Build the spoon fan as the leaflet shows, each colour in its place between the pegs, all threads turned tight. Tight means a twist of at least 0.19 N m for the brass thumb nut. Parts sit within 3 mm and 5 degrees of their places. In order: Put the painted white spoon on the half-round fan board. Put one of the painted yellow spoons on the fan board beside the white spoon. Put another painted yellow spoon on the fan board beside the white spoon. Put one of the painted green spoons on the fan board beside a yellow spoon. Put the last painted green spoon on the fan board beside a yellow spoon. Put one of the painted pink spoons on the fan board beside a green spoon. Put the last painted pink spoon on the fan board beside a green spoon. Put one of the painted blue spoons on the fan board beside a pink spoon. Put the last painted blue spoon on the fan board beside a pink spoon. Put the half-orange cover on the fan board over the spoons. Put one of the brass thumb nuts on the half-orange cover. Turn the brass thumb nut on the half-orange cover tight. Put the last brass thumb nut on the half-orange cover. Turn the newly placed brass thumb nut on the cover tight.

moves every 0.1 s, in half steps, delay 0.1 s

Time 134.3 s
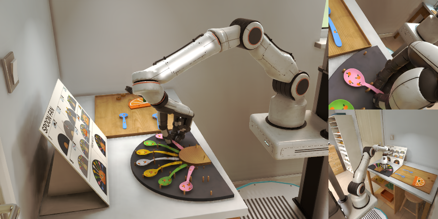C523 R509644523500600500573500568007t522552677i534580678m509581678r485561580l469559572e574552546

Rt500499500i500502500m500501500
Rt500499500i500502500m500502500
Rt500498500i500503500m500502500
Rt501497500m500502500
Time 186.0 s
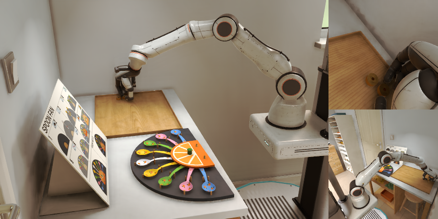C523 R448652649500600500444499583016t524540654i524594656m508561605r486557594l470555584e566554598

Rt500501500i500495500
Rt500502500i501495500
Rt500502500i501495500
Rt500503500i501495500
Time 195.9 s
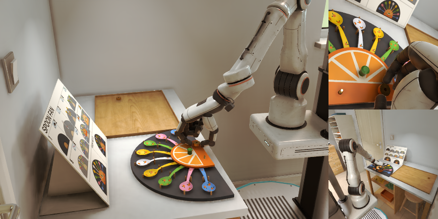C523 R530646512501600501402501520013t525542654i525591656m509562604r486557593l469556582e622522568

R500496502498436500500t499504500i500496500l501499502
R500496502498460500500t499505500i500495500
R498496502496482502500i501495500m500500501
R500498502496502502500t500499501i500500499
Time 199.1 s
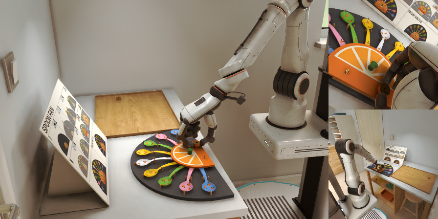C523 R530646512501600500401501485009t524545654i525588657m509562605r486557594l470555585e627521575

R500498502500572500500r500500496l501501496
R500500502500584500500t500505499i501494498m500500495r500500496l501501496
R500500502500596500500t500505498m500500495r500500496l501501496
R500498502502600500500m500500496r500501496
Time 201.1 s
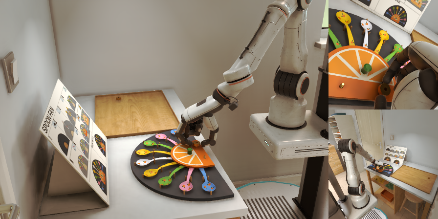C523 R530646512501600502400501509013t525541655i525591656m509561597r486558586l469558578e623522570

R500496502496446501500r500501504l500500502
R498494502496468502500m500500503r500500503l500500502
R498496502m499500502r500500503l500500502
Rl500500502
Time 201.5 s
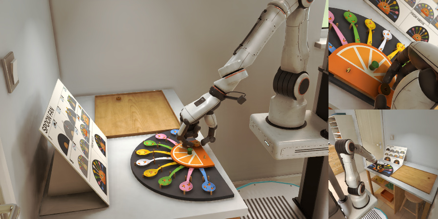C523 R530646512500600501403500477013t525542655i524591657m509561604r486558591l469557581e627521575

Rr500499502l501499502
Rt500503500i501497500r500499502l501498503
R497498504t500505500i501495500
R497498504500506500500i500495500
R499498504500528500500t500498500i500495500
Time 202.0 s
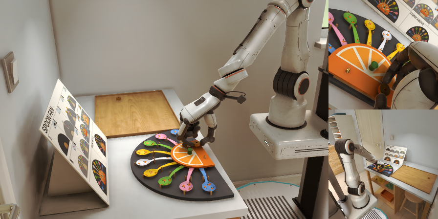C523 R530646512500600500402500478009t525545655i525588657m508562605r486557594l470555585e627521575

R498498502500550500500t500499500i500499500
R500498500500558500500t500502498i501498498m500500499r500500499l501500499
R502500500500570500500t500506498i500496498m501500496r500500496l501500496
R500500500502584500500i501494497m501500495
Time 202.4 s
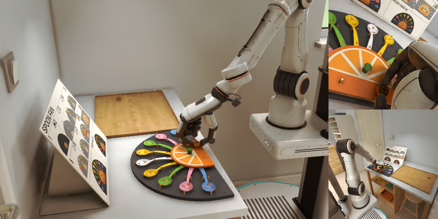C523 R530645513500600499401500515009t524543655i526586656m509562604r486557593l470555584e623522570

R500500500502596500500t501506498m500500495r500500496l501501496
R502500500502602498500t502507497m500500495r500500496l501501496
R502500500502604498500m500500496r500500496
R500500498502604498500m500500496r500501496l500501497
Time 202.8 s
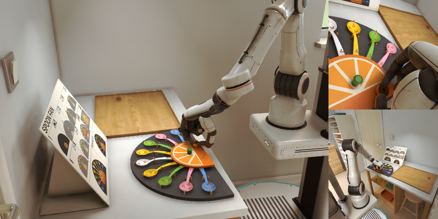C523 R530645513499600499429500571008t524543655i526585656m509562598r486557588l470556579e615525559

R500500498500592498500t501507498m500500496r500501496l500501497
R500500500500566498500i500495498m500500496r500501496l500501497
R500500500499534496500t501503499i500497499m500500499r500500499l500500499
R500500500499504496500t501500500i500499500m500500502r500500502l500499502
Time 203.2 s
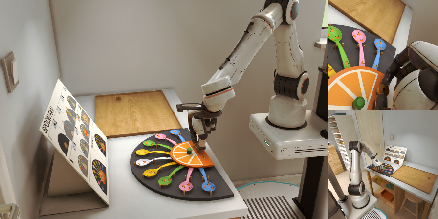C523 R530645512499600500488500599008t524544654i525585656m509562592r486558583l470558575e602532547

R500500502500470498500t500499500i500501500m500500503
R498498502500430500500t500498500i500501500r500500502
R498498502500404500500t500497500i500502500
R501496504500398500500i500502500
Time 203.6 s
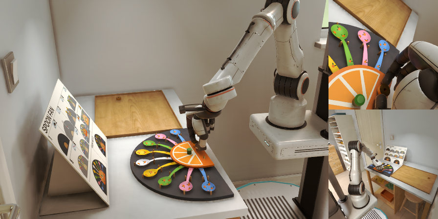C523 R530646512500600500466500594010t524543655i525587656m509562595r487558585l470557577e606530550

R502496502500396502500
R502496502498398502500
R500496502498404502500i500502500m500500502r500500502l501500502
R500496502498418502500t501501500m500500506r500500503l500500502
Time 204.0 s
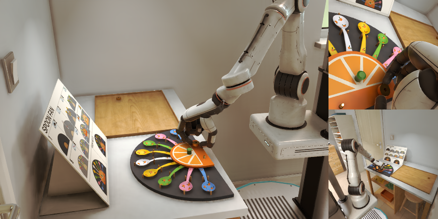C523 R530646512501600501409501543013t524541655i525589656m509562595r487557586l470557577e619523565

R502496502498424500500m500500508r499501505l500500502
R501496504498438500500t500507500i500495500m500500508r499500506l500499506
R499496504496462502500t500506500i500495500
R498498502496484502500i500495500
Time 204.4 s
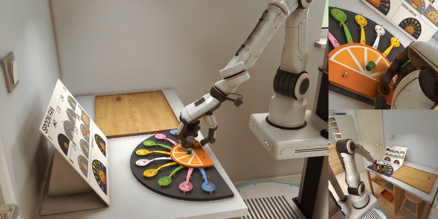C523 R529646512501600502401501487011t525543655i525589657m509561603r486558591l469556581e626521574

R500498502498504500500t500499499i500499499
R500498502498526500500t500501498i501497498m500501498r500500498l501500498
R502498502498554500500t500504498i501495497m500499495r500500496l501501496
R502498502500572500500m500500495r500500496
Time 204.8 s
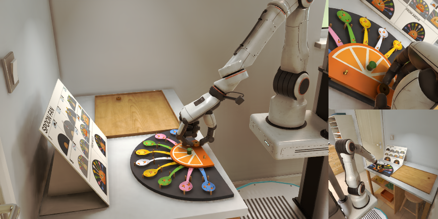C523 R529646512501600500401501488009t524544654i525587657m509562605r486557593l470556584e627521574

R502498502502584500500t501506499i501494498m500500495r500500496l501501496
R502498500502594500500m500500495r500500496l501501497
R502500500502600500500t501506498i501494498m500500496r500501496l501501497
R502500500500604500500m500500496r500501496l500501497
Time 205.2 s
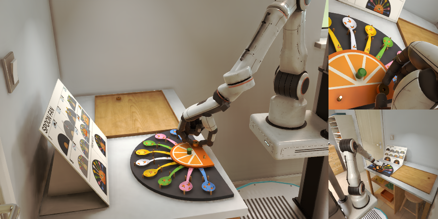C523 R530645513500600499412500548008t524545655i526586657m509562598r486557588l470557579e619523564

R502500500500602498500m500500496r500501496l500501497
R502500500501606496500m500500496r500501496l500501497
R502500500501582496500m500501497r500501496l500501497
R500502500500548498500m500501498
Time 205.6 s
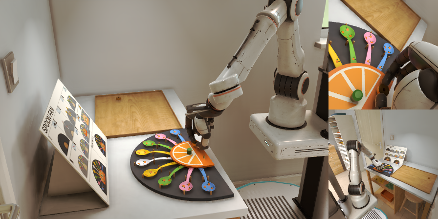C523 R530645512499600499472500596007t524545655i525586657m509562592r486559583l470558575e605530549

R500500502500514498500t500503499i500497499m500501500r499500500l501500500
R500500502500494498500t500499500i500499500m500499502r500500502l500499502
R500500502500460498500t500499500i500501500
R501498504500422498500t500498500i500502500m500499501r500500501
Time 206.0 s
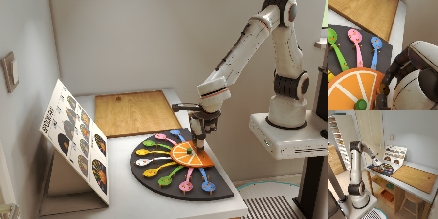C523 R530645512500600500490500600009t524544655i525586657m509562591r486559581l469559574e601533546

R501496504500400500500t500498500i500503500
R501496504500396502500t500497500i500503500
R502498502500398502500
R502496502498400500500
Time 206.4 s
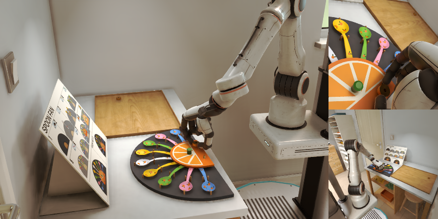C523 R530646512501600500430500571013t524541655i525589657m509561592r486559582l469558575e613526557

R500496502498406500500t500501500i499501500m500500505r500499503l501500502
R500496502498418502500m500500509r500500505l500499502
R502498502498426502500t501503500i500499499m499501512r500499510l501498507
R502496502496442501500t501506500i501494500l501498508
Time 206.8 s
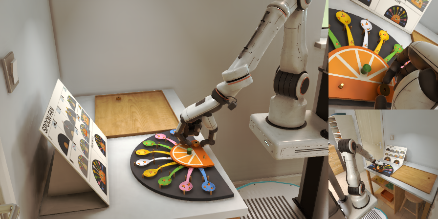C523 R529646512501600501400501509014t524541655i524591657m509561598r486558585l469558576e624522571

R499496504496466501500t500505500
R499496504i501495500m500500501
R500498502498508502500t500499499i500498498
R500498502498532500500t500502498i500496497m500500497r500500498l500500498
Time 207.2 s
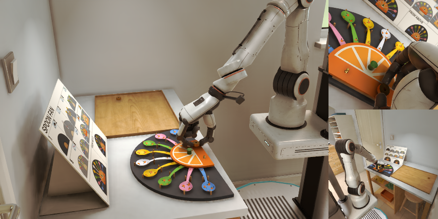C523 R529646512501600501402501480008t525545655i525587658m509562605r486557593l470556584e627521575

R502498502500558500500t500505498i500495497m500499495r500500496l501500496
R502498502500574500500r500500496l501501496
R502498502500586502500t501506498i501494498m500500495r500500496l501501496
R502498502502596500500m500500495r500500496l501501497
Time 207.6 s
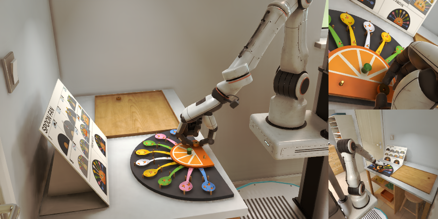C523 R530646512501600499402501518007t524545655i525586656m509561601r486557590l470556581e624522570

R502500500502602498500i501494498m500500496r500501496l500501497
R502500500502604498500m500500496r500501496l500501497
R502500500502606498500m500500496r499501496l500501497
R502500500500604498500m500500496r499501496l500501497
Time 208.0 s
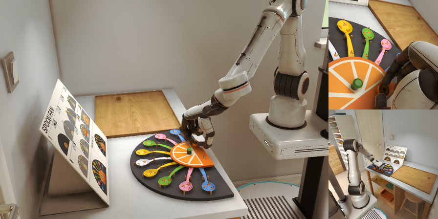C523 R530645512499600499440500580007t525545655i525585657m509561595r486558585l470558576e612526556

R502500500500576498500m500501497l500501497
R502500500499538496500i501496498r500501498
R502500502499502496500t500502499i500498499m500500501r500500501l500500501
R500500502500474498500t500499500i499500500
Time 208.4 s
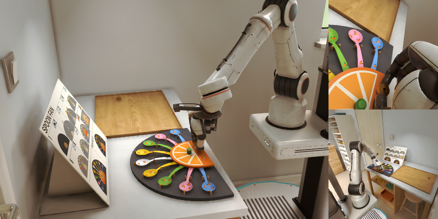C523 R530645512499600500492500600008t524545655i525586657m509562591r486559581l469559573e601533546

R501498504500442500500t500498500i500501500
R501498504500414500500t500498500i500502500
R500496502500396500500t500498500i500502500
R500496502500394500500t500497500i500503500
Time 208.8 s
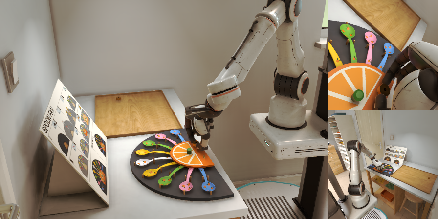C523 R530646512501600500454500589011t525543655i525587657m509562592r486558582l469559574e608529552

R500496502500400502500i500502500
R500496502498404502500t500499500i500502500m500499503r500499502l501499502
R502496502498414502500t500502500m500500508r500499506l500500504
R502496504496430502500m500500509r500499506l501498506
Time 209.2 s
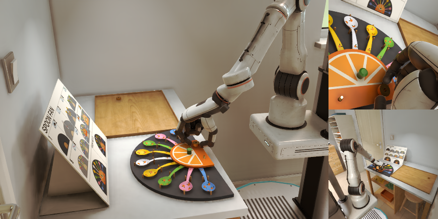C523 R529646512501600501405501530015t525540655i525590657m509561593r486558583l469559575e621522567

R500498502496436501500m500501508r500498504l500499504
R500496502498446500500r500500503
R498494502498472502500m500501503r500500503l500500502
R499496504r500500503l500500502
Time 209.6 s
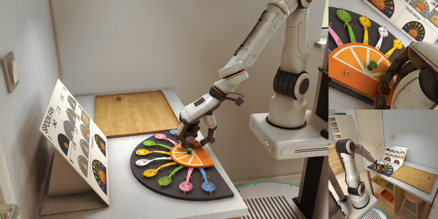C523 R529646512501600501402501481013t525542655i525591657m509561604r486556589l469557580e627521574

R498498502498500500500r500500503
R500498502r500501502l501499502
hold
Rt500504500i500495499l501499502
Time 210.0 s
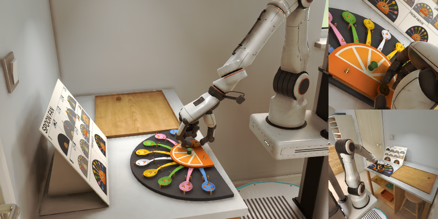C523 R529646512500600501402501478013t525542655i525591657m509562605r486557593l469556583e627521575

R498500502i500494500
R498500502500508500500t500504500
R500500502500530500500t500499500i500499500
R500500502500552500500t500501499i501498498m500500499r500500499l500500499
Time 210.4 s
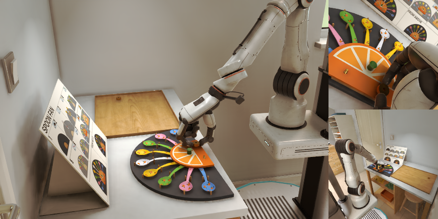C523 R529646513501600500401501484009t525544655i525587657m509562605r486557594l470556585e627521575

R500500500500562500500t500504498i501496497m500500496r500500496l500500496
R502500500500572500500t501506497i501495497m500500495l501501496
R502498500500586500500m500500495r500500496l501501496
R500498500502596500500t501507498i500495499m500500496r500500496l501501497
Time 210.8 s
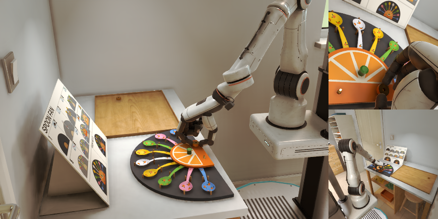C523 R529646513500600499406501534008t524544654i526586656m509562600r486557590l470556581e622522569

R500500500502602500500m500500496r500500496l501501497
R502500500502602498500m500500496r500501496l500501497
R502500498499602496500i501496498m500500496r500501496l500501497
R502502498499588496500t502507497m500500496r499501496l500501497
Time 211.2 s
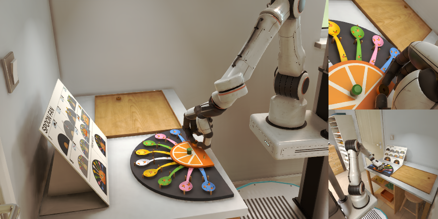C523 R530645512499600499456500590008t523544655i525585657m509562595r486558585l470558577e610527554

R500502500502558498500
R500500502502526498500t501503499i500498499m500500499r500500499
R500500502500500498500t500499500i500500501m500500502r501500502l500499502
R498500502500462498500t500498500i500501500
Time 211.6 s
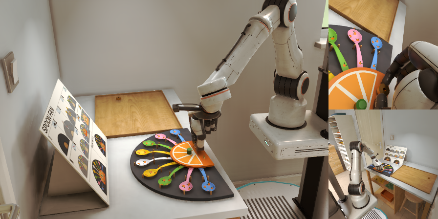C523 R530646512499600500490500599009t523544655i525586657m509562592r486558583l469558575e601533546

R498500502500422498500t500498500i500501500
R499498504500402500500t500498500i500502499
R501496504500396500500t500497500i500503500
R502496502500396500500
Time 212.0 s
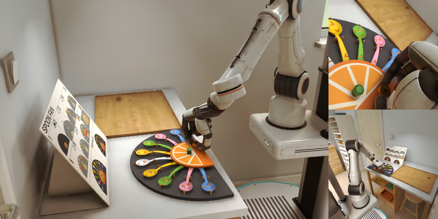C523 R529646512501600500438500578013t524541655i525588656m509562594r487558584l469558576e609528553

R500496502498398502500t500498500
R500496502498406502500t500501500i499501500m500500504r499499503l500500502
R502496502498420502500m500499508r499499506l501498504
R502496502496428501500t501503500m500500508r499499506l501498504
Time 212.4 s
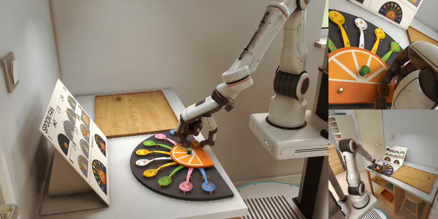C523 R529646512501600501401501516015t524540655i525590657m509562597r486557586l469557578e622522568

R501496504496442501500t501506500i501495500m500500507r500500506l501498506
R499496504498462502500
Rt500499500i501495500l500500503
R500498500498506500500t500499499i500499499
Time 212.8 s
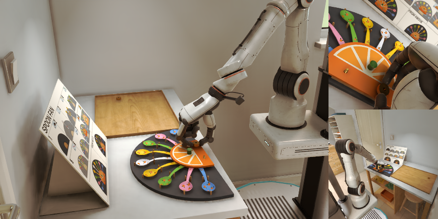C523 R529646513500600501402501479009t525544655i525587657m509561605r486557593l470555584e626521574

R500498502498530500500t500502498i500497498m500500499r500500499l500501499
R502498502498556500500t500505498i500495497m500500496r500500496l501500496
R502498500500572500500t501505498m500500495l501501496
R502498500500586500500i501495498m500500495r500500496l501501496
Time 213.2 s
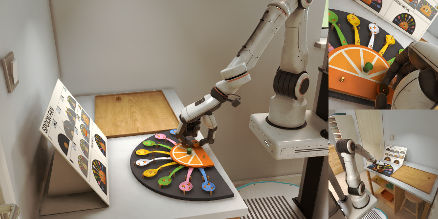C523 R529646513501600500400501508008t524544654i525586656m509562602r486557591l470556582e625521573

R502498500500596500500t501506498i501494498m500500495r500500496l501501496
R502498500502600500500m500500496r500501496
R502500498502604498500m500500496r500501496l500501497
R502500498502604498500m500500496r500501496l500501497
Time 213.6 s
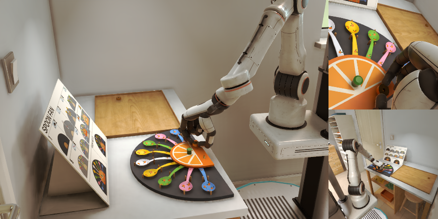C523 R530646513499600499431500573008t524544654i525585656m509562596r486557586l470557577e616524560

R502500500502604498500m500500496r499501496l500501497
R502500500501578496500m500501496r499501497l500501497
R500500500499544496500i501495498
R500500500500512498500t501502499i501498499m500500501r501500500l501500500
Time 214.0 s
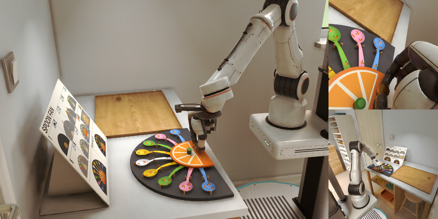C523 R530646512499600500489500599008t524544654i525585656m509562591r486558581l469559573e602532547

R500500500500490498500t500499500i500501500r501500502l500499502
R498498502500456498500m500499502
R499498504500420500500t500498500i499501500l500500501
R501496504500400500500t500497500i500502500
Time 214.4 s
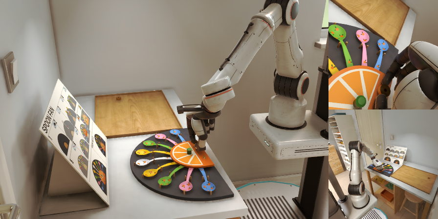C523 R530646512500600500470500595010t523543654i525586657m509562592r487558583l469558575e603532548

R500496502500396500500t500497500i500503500
R500498502500396500500t500498500
R502498502498400502500i500501500
R502496504498408502500t500501500i499502499m500500505r499499503l500499502
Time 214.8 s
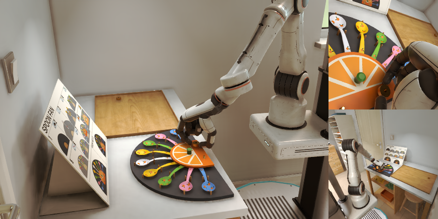C523 R529646512502600501411501546015t524540654i525589657m509561593r487558583l469558575e616524562

R502496504498422502500t501502500m500500508r499497504
R500496502498430500500t501503500i500499500m499501511r499499509l501498509
R500496502496444501500t501506500i501496500r500500508
R498496502496466502500
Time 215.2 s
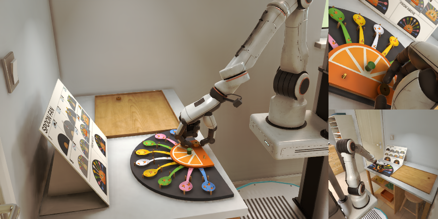C523 R529646512501600502401501489013t524542654i525590656m509562603r486556591l470556582e625521573

R501498504498488502500t500499500i500495500
R500498502498508500500i500496500m500500501
R500498502498532500500t500499500i499500500
R502498502500558500500t500503499i500498498m500500499r500501499l500500499
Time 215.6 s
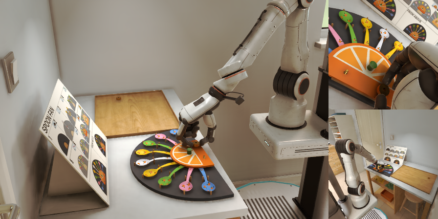C523 R529646512501600500401501485010t524542654i525586657m509562605r486557594l470556584e627521574

R502498502500576500500t501505499i501496498m500500495r500500496l500500496
R502500500500586500500t501506498i501495498r500500496l501500496
R502500500500594500500m500500495r500500496l501501496
R502500500502600500500t501507498i501494498m500500496r500500496l501501496
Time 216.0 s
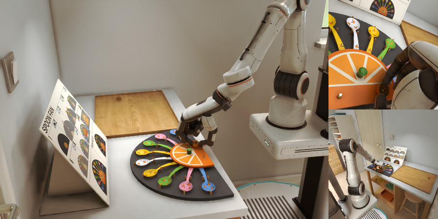C523 R529646513500600499410500543009t524544654i525586656m509562600r486557590l470556581e621522567

R502500500502604498500m500500496r500500496
R502502500502606498500m500500496r500501496l500501497
R502502500501602496500m500500496r500501496l500501497
R502502500501574496500m500500496r499501496l500501497
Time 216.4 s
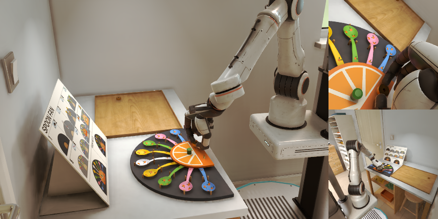C523 R530646512499600499466500594009t524544655i526585656m509562595r486557584l470557576e608529552

R500502500500540498500t501506498i500496498m500500497
R500500502500504498500t500502499i500498499m500500501r500500501l500500501
R500500502500474498500t500499500i501500500m500500503r501500502
R498500502500442498500t500499500i500501500
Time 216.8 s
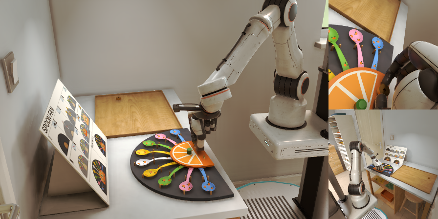C523 R530646512500600500487500599009t524544654i525586656m509562593r486558583l469558575e601533546

R498498502500414498500t500498500i500502500m500500501r500500501
R501496504500398500500t500497500i499502500
R502496504500396502500i500502500
R502496502498398502500t500498500
